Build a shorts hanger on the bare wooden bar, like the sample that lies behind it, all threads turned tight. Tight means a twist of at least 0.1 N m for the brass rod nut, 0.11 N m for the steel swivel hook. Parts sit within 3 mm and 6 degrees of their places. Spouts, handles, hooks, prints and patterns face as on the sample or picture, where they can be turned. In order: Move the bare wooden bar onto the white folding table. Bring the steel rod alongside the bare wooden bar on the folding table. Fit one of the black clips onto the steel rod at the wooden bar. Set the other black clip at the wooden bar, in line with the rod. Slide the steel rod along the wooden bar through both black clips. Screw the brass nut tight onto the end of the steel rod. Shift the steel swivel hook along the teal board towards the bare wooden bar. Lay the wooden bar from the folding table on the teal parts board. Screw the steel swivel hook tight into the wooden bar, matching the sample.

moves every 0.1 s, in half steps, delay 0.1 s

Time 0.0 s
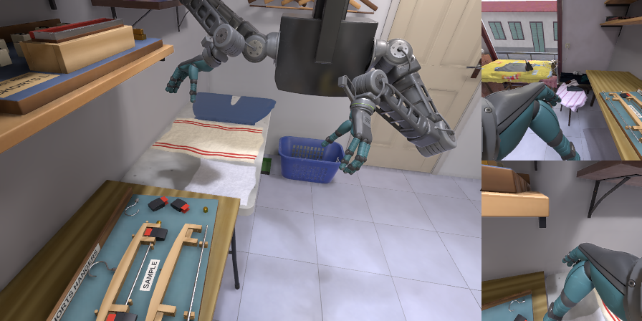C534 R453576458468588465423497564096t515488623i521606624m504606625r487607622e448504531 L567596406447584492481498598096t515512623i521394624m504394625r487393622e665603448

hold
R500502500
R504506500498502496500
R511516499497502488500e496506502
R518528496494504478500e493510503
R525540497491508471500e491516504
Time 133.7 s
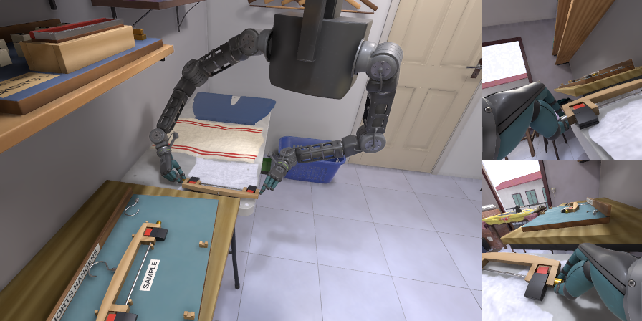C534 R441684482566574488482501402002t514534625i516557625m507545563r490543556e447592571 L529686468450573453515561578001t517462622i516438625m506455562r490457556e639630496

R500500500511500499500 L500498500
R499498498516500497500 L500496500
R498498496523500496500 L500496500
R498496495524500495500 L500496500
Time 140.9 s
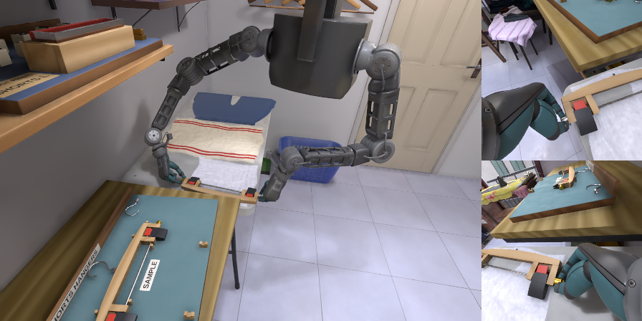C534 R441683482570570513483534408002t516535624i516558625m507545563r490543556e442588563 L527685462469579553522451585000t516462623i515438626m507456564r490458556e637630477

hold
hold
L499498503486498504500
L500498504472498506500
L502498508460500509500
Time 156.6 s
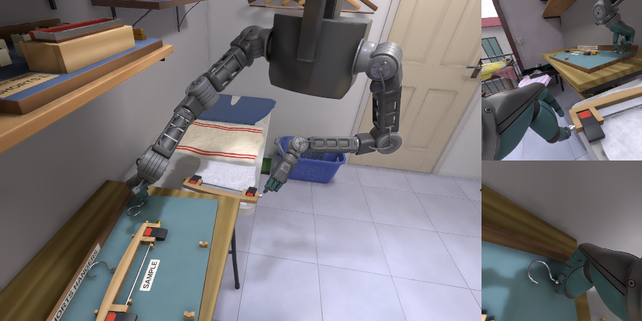C534 R418663425508599509413502550000t515535624i516557627m506544574r490540566e466588491 L532676463456590501523511597013t515473625i515433626m507457574r490460566e650627490

R506506499t501508498i502489497m500500497r500500497
Rm500500497r500500497
Rm500500497r500500497
Rm500500497r500501498
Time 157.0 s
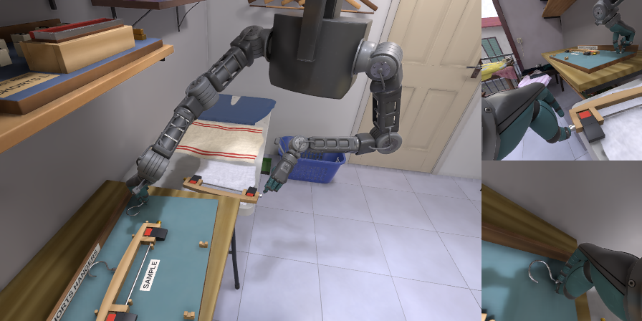C534 R419663425508599510413502550000t515536624i516557627m506544570r490541562e466588491 L532676463456590501523511597013t515473625i515433626m507457574r490460566e650627490

R504506500499498498500
R506506499499494498500
R506504499499486498500
R506504499499478498500
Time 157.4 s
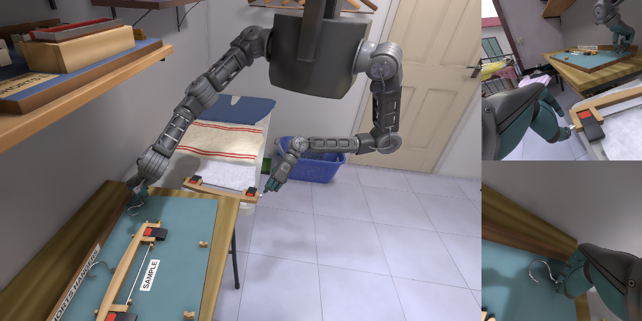C534 R419663425508599509412503548000t515536624i516557627m506544567r490541560e465589492 L532676463456590501523511597013t515473625i515433626m507457574r490460566e650627490

R506502499500468500500
R509502500500460500500e463508548
R509502500500452500500
R507500501502450499500
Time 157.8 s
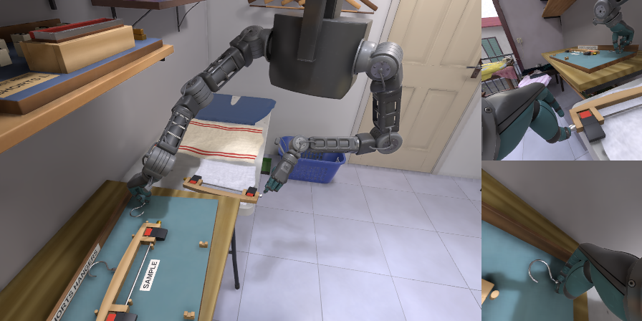C534 R420663425506599511404503526000t515536624i516556627m506544567r490541560e460591499 L532676463456590501523511597013t515473625i515433626m507457574r490460566e650627490

R508500498504450500500
R510500498509452500500
R509502496514452502500
R507502497519454502500
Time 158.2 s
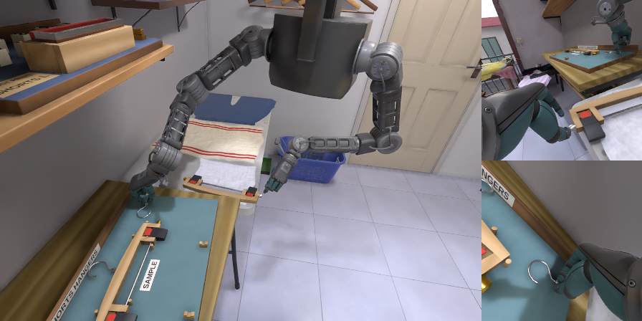C534 R422663425500598518401502487000t515536624i516556627m506544567r490541560e453591508 L532676463456590501523511597013t515473625i515433626m507457574r490460566e650627490

R509502496522456505500
R511502495526458508500
R511502495527458510500t501510497i501489496m500500499r500500498
R512502497525458511500t501511496i502487495m500501498r500501498e498490495
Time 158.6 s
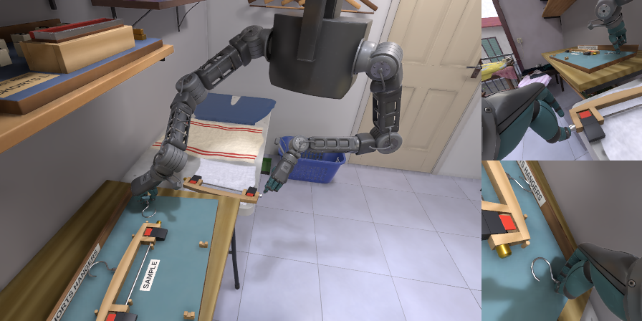C534 R423663425489594531408502461000t515536624i516556626m506544567r490541560e453590508 L532676463456590501523511597013t515473625i515433626m507457574r490460566e650627490

R512504497524456513500t501512496i502486495m500501498r500501497e495490498
R513504499523456516500e495492502
R512504501522458519500i502487495m500500498r500501498
R513504500520458519500
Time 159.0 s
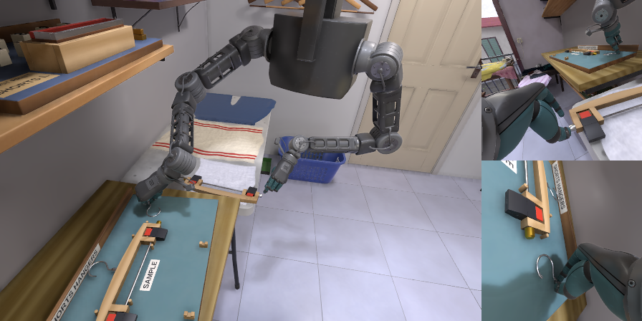C534 R424663425465585540426502433000t515536624i516555626m506545565r490543557e452589507 L532676463456590501523511597013t515473625i515433626m507457574r490460566e650627490

R512506501518458520500
R512506503515458519500
R512506503513462518500
R511506504511470515500
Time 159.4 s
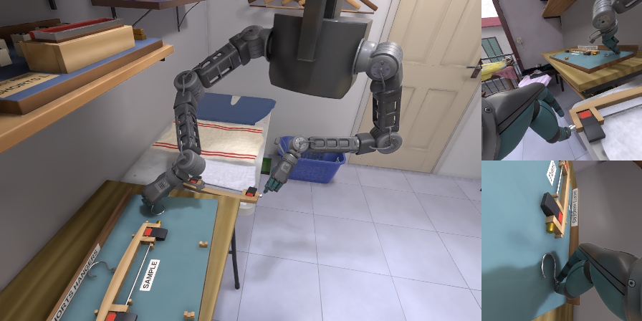C534 R425663425442574536448501414000t515536624i516555626m507545564r490543556e450588510 L532676463456590501523511597013t515473625i515433626m507457574r490460566e650627490

R510506502509478511500
R507504501506486508500
R505504502503492503500
hold
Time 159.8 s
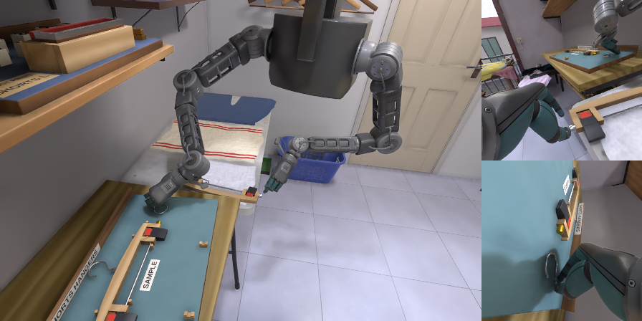C534 R426664425434568532458502409000t515536624i516555626m507545564r490543556e450588511 L532676463456590501523511597013t515473625i515433626m507457574r490460566e650627490

R501504502500500500500
hold
hold
Rt501506498i501493498
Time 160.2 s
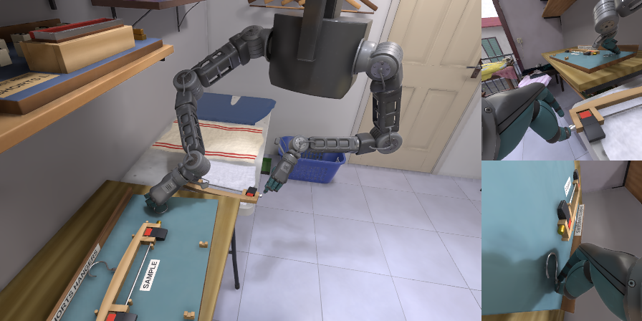C534 R426664425433567532459503409000t515536624i516555626m507545564r490543556e449588511 L532676463456590501523511597013t515473625i515433626m507457574r490460566e650627490

Rt501500500i500499500
Rt500498500i500502500
R501502502t500496500i499503499
Rt500492500i499509499m500500502r500499502
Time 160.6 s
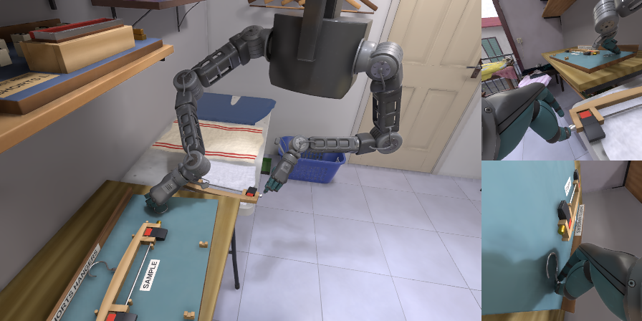C534 R426664425433567532459503409003t515534624i516558626m507545564r490543556e449588511 L532676463456590501523511597013t515473625i515433626m507457574r490460566e650627490

Rt500492500i499510499m500498504r500498506
Rt500497500i499506499m500498505r500497507
Ri500501500m500498505r500498506
Rm500499504r500499504
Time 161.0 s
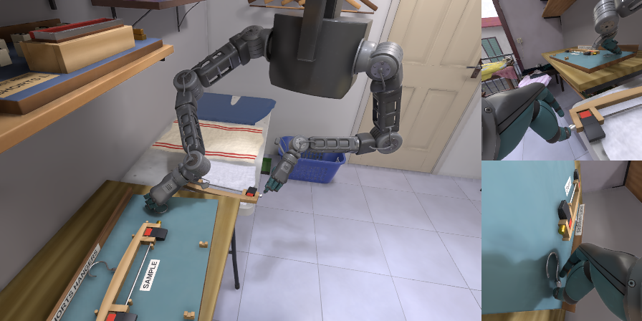C534 R427664425434568532459503409012t515528624i515566625m507543568r490540563e449588511 L532676463456590501523511597013t515473625i515433626m507457574r490460566e650627490

Rm500500502
R500500500500502500500m500500502
R499502498500504500500i500499500
R499504498500508500500m500501502
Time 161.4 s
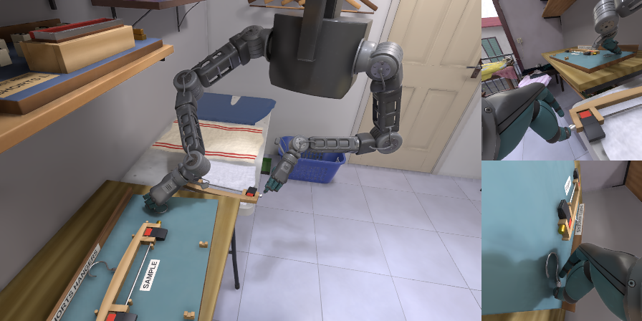C534 R426664425434568532458503409010t515528624i515566625m507542571r490540566e450588511 L532676463456590501523511597013t515473625i515433626m507457574r490460566e650627490

R499504498500514500500
R502504499499516498500e512502479
R500506500499512498500i500499500m499501501
R501506502500506500500
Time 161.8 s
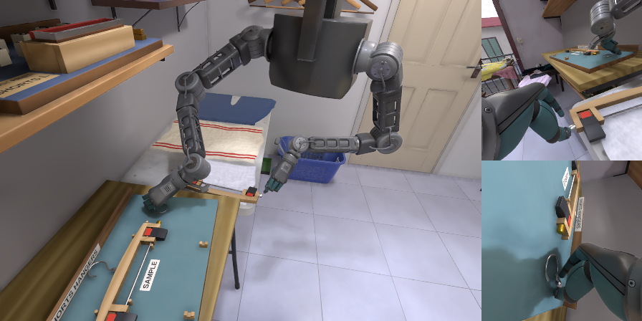C534 R426664425438568538450502414011t515528624i515565625m507543573r490540566e452589507 L532676463456590501523511597013t515473625i515433626m507457574r490460566e650627490

Rm500501501
R500506504502502499500
Ri500499500
hold
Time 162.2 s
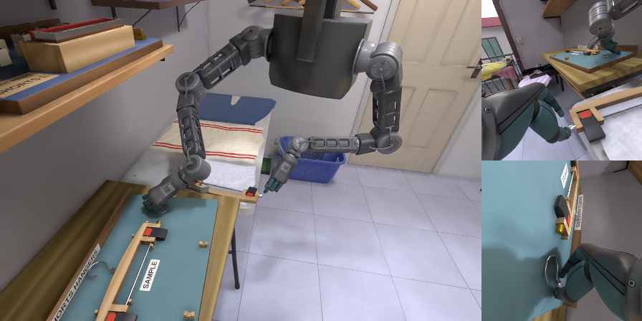C534 R426664424438568539448502415011t515528624i515565625m507544574r490540566e452589507 L532676463456590501523511597013t515473625i515433626m507457574r490460566e650627490

Rt501504500i501495500
R498506505
Rt500504500i501494500
Rt500504500i501493499
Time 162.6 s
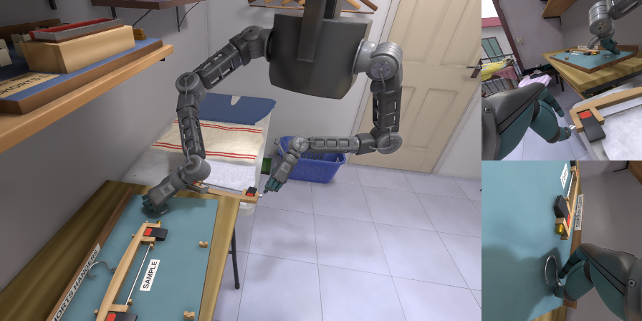C534 R426664424438568539448502414007t515532624i515563626m507544574r490540566e453589507 L532676463456590501523511597013t515473625i515433626m507457574r490460566e650627490

Ri501492499
Rt500504500i501492499
Rt500504500i501492499
Rt500502500
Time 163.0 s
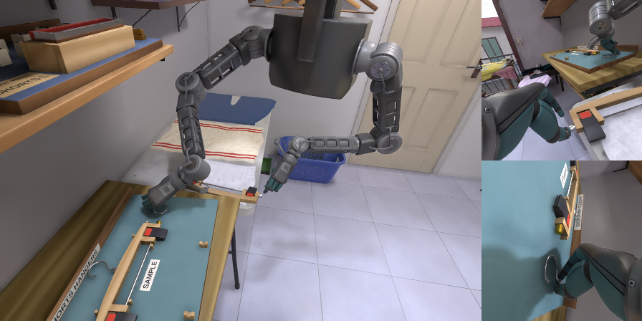C534 R426664424438568539448502414002t515535624i515561627m507544574r490540566e453589507 L532676463456590501523511597013t515473625i515433626m507457574r490460566e650627490

Rt500503499i501492498
Rt501507498i502488496m500500497r500501498
R499506507t501510496i503484494r500500497
R501504506m500500497r500500497
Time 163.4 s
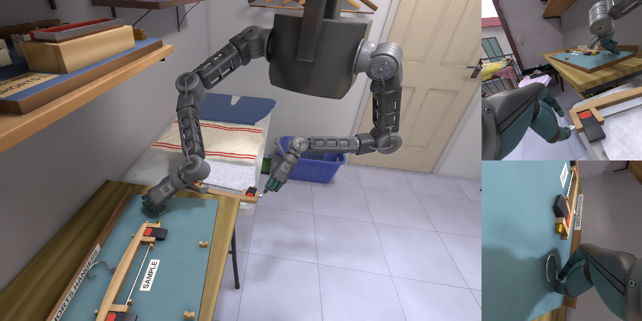C534 R426664424438568539448502415000t515537624i516558626m507544572r490540564e452589507 L532676463456590501523511597013t515473625i515433626m507457574r490460566e650627490

R501502506t501511496m500500497r500500497
R502498505m500500497r500500497
R502494504i502487496m500500497r500500497
R501490502t501510497i501489496m500500497r500501497
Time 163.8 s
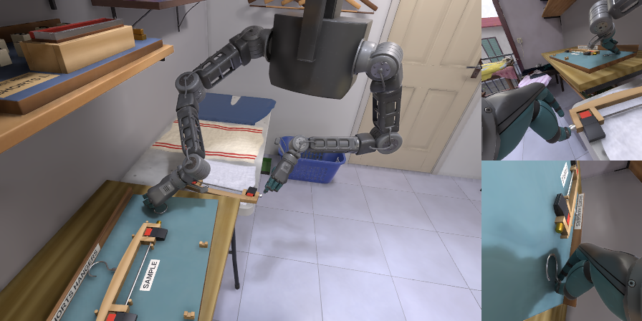C534 R426664425439568540448503415000t515537624i516557626m507544569r490540560e452589507 L532676463456590501523511597013t515473625i515433626m507457574r490460566e650627490

R498482501t501506499i501493498m500500497r500501497
R499478498t501505499i501494498m500500497r500501499
R499476498m500500499r500501500
R500478500t501507498m500500501r500501501
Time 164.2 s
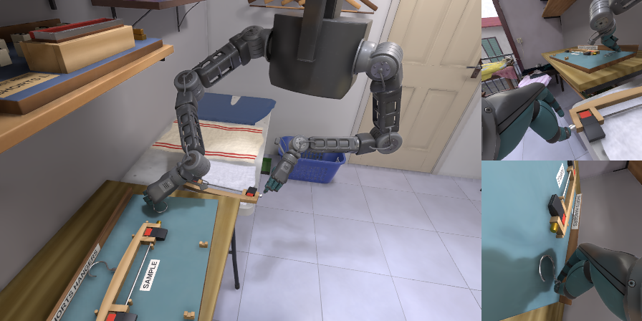C534 R426660425438568540448503415000t515535624i516557626m507544565r490541558e451588508 L532676463456590501523511597013t515473625i515433626m507457574r490460566e650627490

R498482501r500500501
R500488500
hold
hold
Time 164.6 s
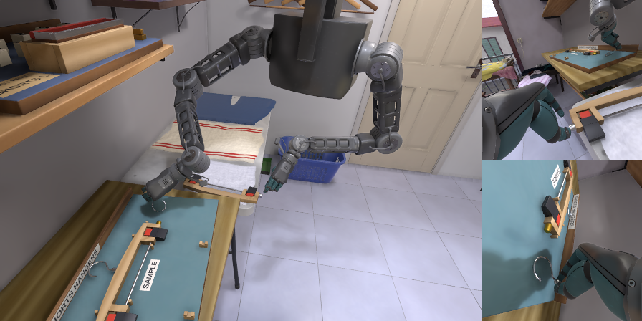C534 R426657425438568540448503415000t516536624i516557626m507544566r490542559e450586509 L532676463456590501523511597013t515473625i515433626m507457574r490460566e650627490

hold
R500498500
R500494500
R500488500
R500484500
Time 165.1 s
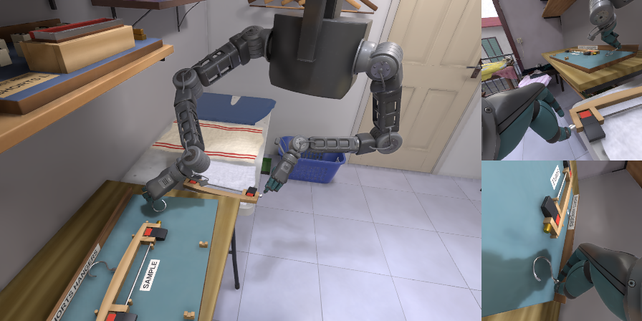C534 R426656425438568540448503415000t516536624i516557626m507544566r490542559e449586509 L532676463456590501523511597013t515473625i515433626m507457574r490460566e650627490

R500484500
R500490500
hold
R500498500
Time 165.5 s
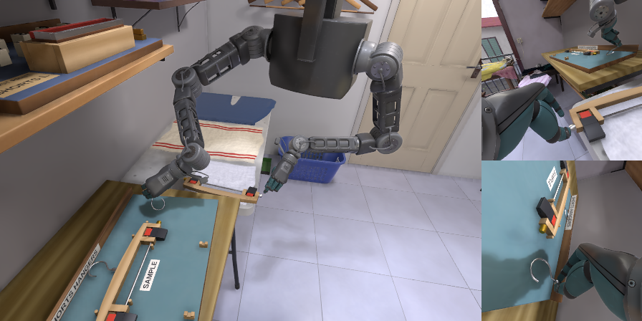C534 R426654425438568540448503415000t516536624i516556626m507544566r490542559e449585509 L532676463456590501523511597013t515473625i515433626m507457574r490460566e650627490

hold
hold
R498502501498500496500 L500496500
R496504502495500494500 L500490500
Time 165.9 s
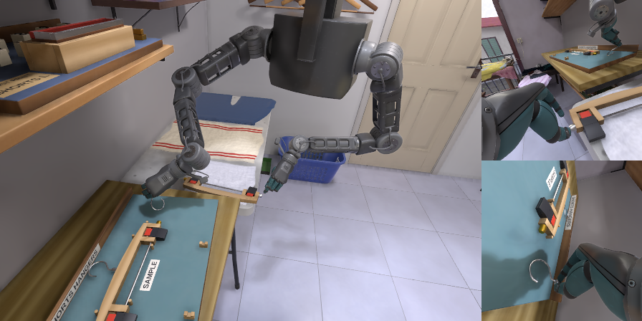C534 R426654425439568540448503415000t516537624i516556626m507544566r490542559e448585510 L532676463456590501523511597013t515473625i515433626m507457574r490460566e650627490

R491506504492500486500 L500480500
R489508505488500479500 L500470500e501500493
R486512508485500472500 L499460498499498498500e499500494
R484516509481500469500 L500454496
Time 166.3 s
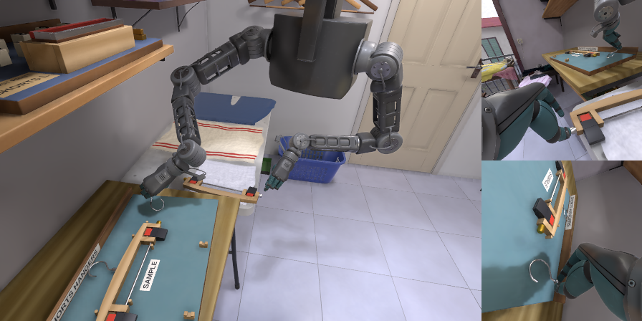C534 R425655426445575536448503414000t516537624i516556626m507544566r490542559e446585513 L532672463456590501523511597013t515473625i515433626m507457574r490460566e651627490

R484516509481500467500e478490543 L499450494499496498500
R486516508481500469500 L502452490498494496500
R489514505483498473500 L501450488495492494500
R494516505484498474500 L502452486495492494500
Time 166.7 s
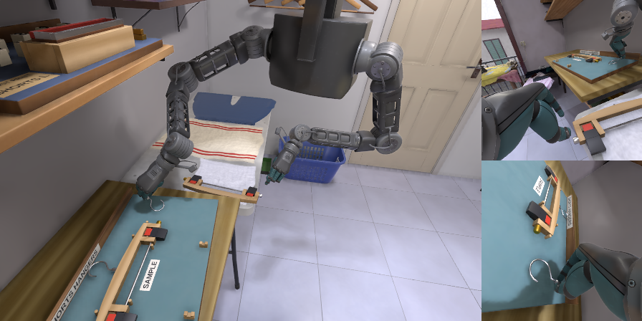C534 R423659427463589525449503414000t516537624i516556626m507544566r490542559e442583521 L532662462458591499521511597013t515473625i515433626m507457574r490460566e650627490

R502514505486498478500 L502452486495490494500
R509510505486496484500 L503452483497490493500
R521506503487492491500 L501450484497490493500e470508503
R530504504487488495500 L503450483495490494500
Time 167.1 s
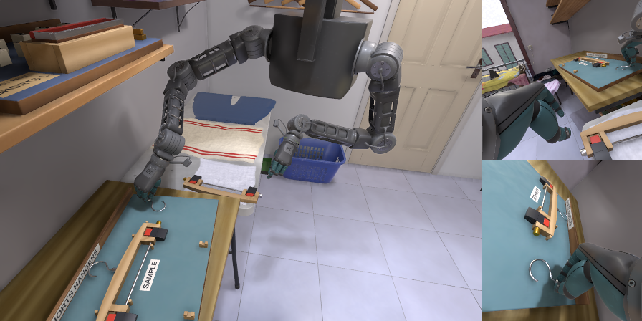C534 R424662427478596514452501412000t516537624i516556626m507544566r490542559e440584529 L533651458463593493515513598013t515473625i515433626m507457574r490460566e644629492

R543502502488484499500 L501452484495490494500
R549502502492480502500 L503454483495490494500
R555500501496476502500 L502452481495490494500
R559500499498472501500 L502452481496490491500
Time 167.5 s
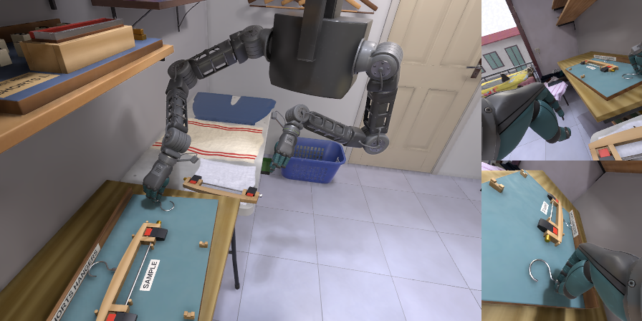C534 R433662428477597504463495407000t516537624i516556626m507544566r490542559e440584533 L534642454468594487509516598013t515473625i515433626m507457574r490460566e637630493

R562500500500470500500 L502454481496488491500
R560502501500468500500 L502456479496488491500e449508495
R560500501500468500500e495490502 L503456477495486489500
R559500499499468498500 L502454475495486489500
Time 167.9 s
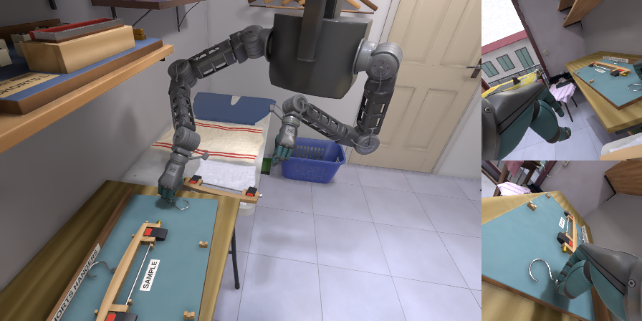C534 R445663428476597499484495401000t516537624i516556626m507544566r490542559e439584535 L535632450475595482502519598013t515473625i515433626m507457574r490460566e627632493

R557498500501468497500 L503454477495486489500
R554502504502466499500 L504458476495486489500
R553500500500468500500 L505464472496484486500
R548502500500472500500 L503470468496484486500e448498462
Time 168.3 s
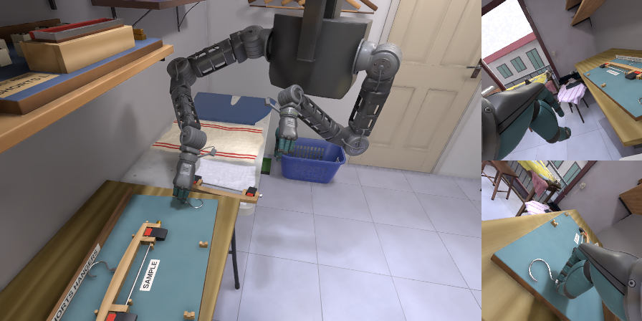C534 R457662428477597494507495400000t516537624i516556626m507544566r490542559e439582535 L536623445485596477494522597013t515473625i515433626m507457574r490460566e616632492

R539502500500478500500 L503478463495480485500e451496441
R530502499500484500500 L505488458496478482500e455494444
R520502500500490500500 L504494461496478482500e456494476
R512500501500494500500 L504498470497482484500e463494501
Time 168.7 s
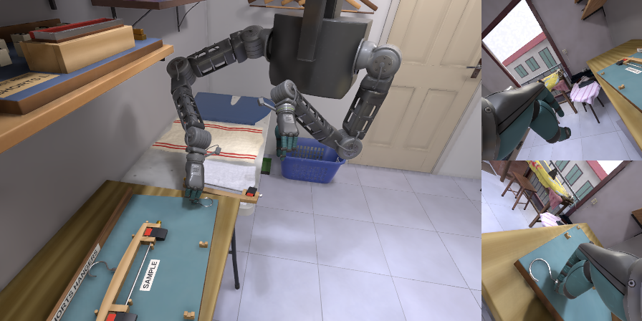C534 R465663427478597490521495402000t516537624i516556626m507544566r490542559e439582534 L537619437500596474483526595013t515473625i515433626m507457574r490460566e606631483

L503500479497488488500e474494510
L502500486499492494500e485496507
L501500493e493498503
L501500497
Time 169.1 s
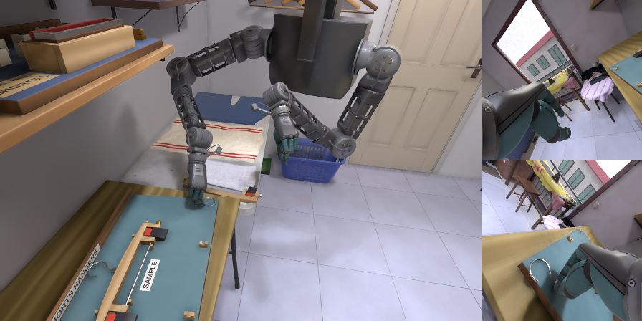C534 R465663428478597490523495403000t516537624i516556626m507544566r490542559e439582533 L538619433509596473477529593013t515473625i515433626m507457574r490460566e603630484

hold
hold
R500500500
L500500500499500498500t500504501i500495501m499500504r500500501
Lt500516502i500483502m499498519r500501513
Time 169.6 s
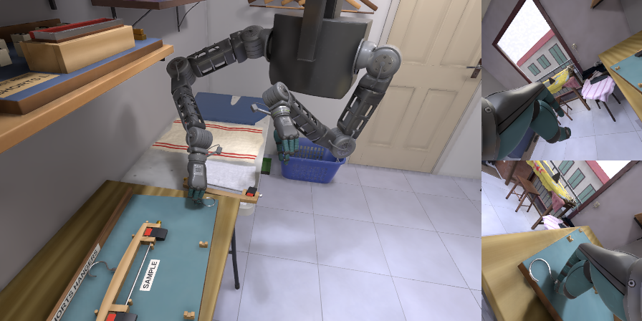C534 R465663428478597490523495403000t516537624i516556626m507544566r490542559e439582534 L538619433509596473477528593013t515473625i515433626m506457574r490460566e603630484

Lt500529501i503472501m498478542r499493537
Lt500532497i504473498m498445544r497456552
Lt500523496i504479496m498447528r498439540
Li504489497m500463508r499450515
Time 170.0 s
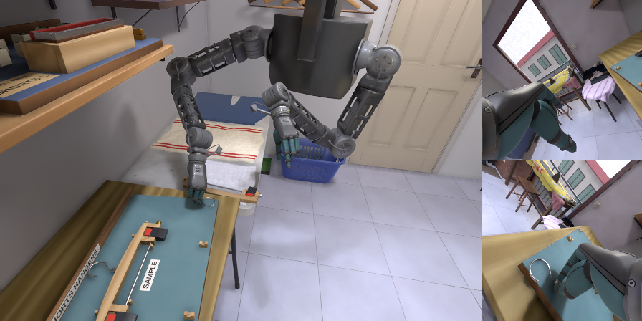C534 R465663428478597490523495403000t516537624i516556626m507544566r490542559e439582534 L538619433510596473477529593065t515500626i517406627m504434618r489450607e602630484

Lm500483500r500474500
Lr500488498
Li500499500r500493499
Ri501496499r500500501 Lt500498501i500501501m500500499r500499499
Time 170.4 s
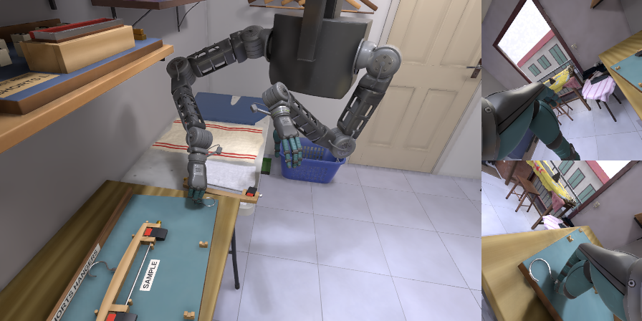C534 R465663428478597490523495403000t516537624i516556626m507544566r490542559e439582534 L538619433510596473477529593096t515512623i521395624m504394626r488395622e602630484

Rt500503499i500498499 Lt500483502i500517502m500512500r500511500
Rt500499500i499500500r500500499 Lt500484501i500516501
Rt500497500i500502500r500500499 Lt500488500i500511500m500512500r500511500
Rt500496500i500504500 Lt500491499i500509499m500512500r500511500
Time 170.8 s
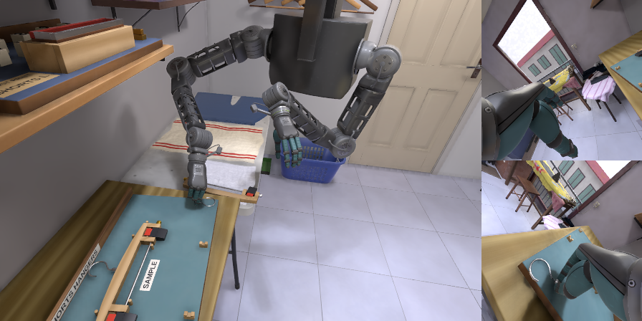C534 R465663428478597490523495403000t516536624i516557626m507544566r490542559e439582534 L538619433510596473477529593074t515497625i521410626m504405626r488405622e602630484

Rt500493500i499508499m500500502r500499502 Lt500487500i500511500m500512500r500511500
Rt500495500m500499505r500499505 Lt500486500i500511500m500512500r500511500
Ri499504500r500499506 Lt500489500i500511500m500512500r500512500
Rm500499504 Lt500498500i500505500m500505500r500510500
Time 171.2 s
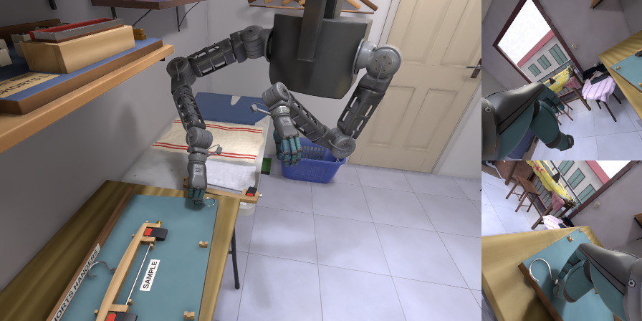C534 R465663428478597490523495403009t515530624i515564625m507544569r490541561e439582534 L538619433510596473477529593050t515485624i521420626m504418625r488417622e602630484

Rm499500502r500500503 Lt500498500i500504500m500505500r500505500
Rm499500502 Li500502500m500501500r500503500
Rm500501502 Lt501487498i500508499m500505499
Lt501495499i500504499m500502499
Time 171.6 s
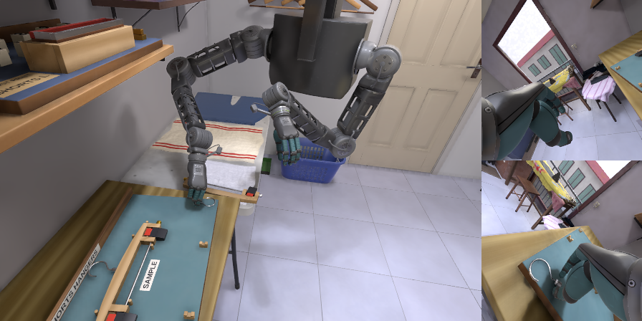C534 R465663428478597490523495403010t515529624i515565625m506543573r490540566e439582534 L538619433510596473477529593038t515479624i521428625m504426625r488427622e602630484

Lt500502500i500498500m500501500
hold
R500498500
R500494500
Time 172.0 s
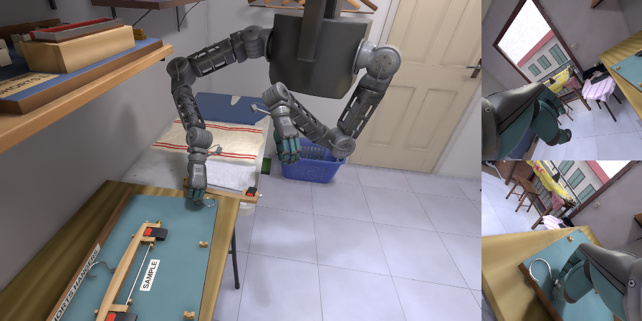C534 R465663428478597490523495403011t515529624i515565625m507544574r490540566e439582534 L538619433510596473477529593035t515478624i521428625m504427625r488427622e602630484

R500486500
R502476499
R505460498500498500500
R508444494500496500500
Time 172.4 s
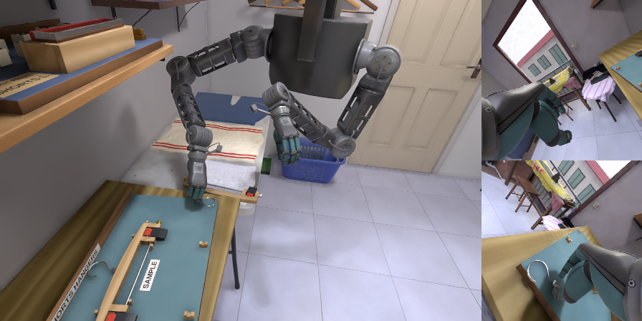C534 R466660428478597490523495403011t515529624i515565625m507544574r490540566e438581534 L538619433510596473477529593036t515479624i521427625m504427625r488427622e602630484

R513430490501492502500
R520420486502490504500
R527410483502488505500e490458483
R531404481501486506500
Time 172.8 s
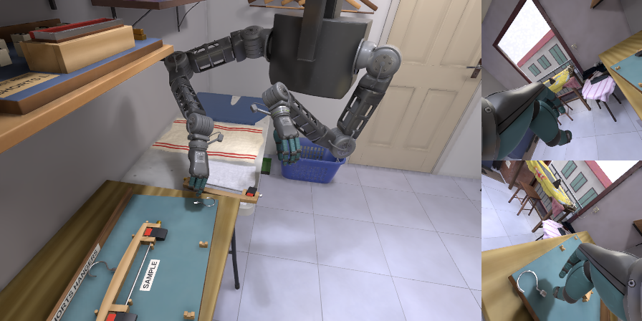C534 R468647426478597489528496404011t515529624i515565625m507544574r490540566e436575534 L538619433510596473477529593036t515479624i521427625m504427625r488427622e602630484

R532404479501484506500
R535406480501482506500
R538408476502482508500
R541410475502480508500
